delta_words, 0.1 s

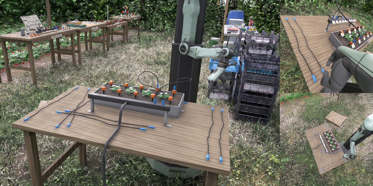R 556 604 1541, 32 94 -10, -93 29 -22, 10, tips 22 36 129, 23 77 131, 8 52 89, -13 49 79. Base. Camera 1507, 1 38 93, 100 -3 0

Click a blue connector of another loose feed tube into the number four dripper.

R left 9 down 33 away 15 tipaway 6 cw 13 tipleft 3 open 1t500500500i500500500m500500500r500500500 B500500500
